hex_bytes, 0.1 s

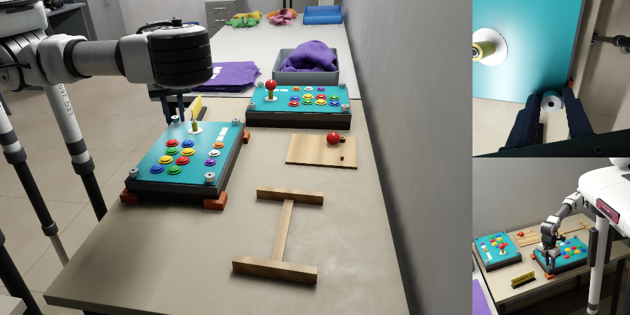R -200 410 899, 1 100 -1, -99 0 -17, 28. Base. Camera 480, -4 52 85, 100 7 0

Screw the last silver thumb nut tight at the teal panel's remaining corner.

800800800800800800FF1800800800
